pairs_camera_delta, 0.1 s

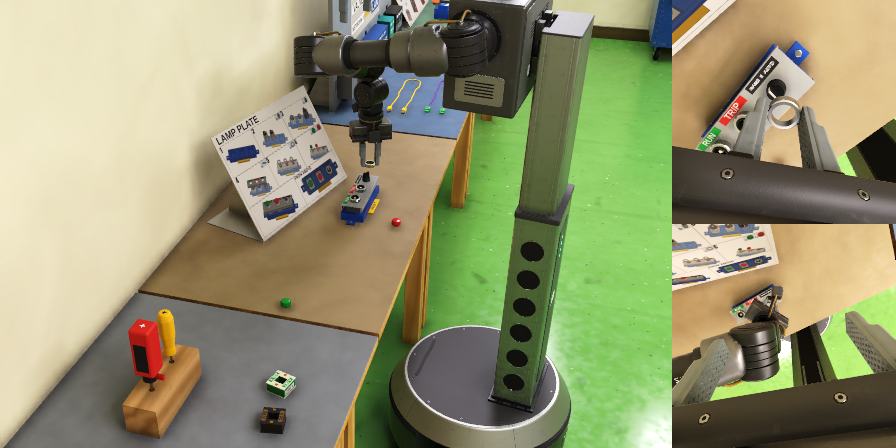R 53 -567 2210, 0 86 52, 53 -44 73, 110. L 96 -176 2323, 0 86 52, 98 -11 17, 29. Base. Camera 1166, 0 -85 -52

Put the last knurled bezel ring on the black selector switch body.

R: position x=+0 y=+0 z=+0 | L: position x=-17 y=-3 z=+13 rotation rx=-0.1 ry=-18.7 rz=-11.5 grip=-28 | base forward=+0 left=+0 turn_left=+0.0
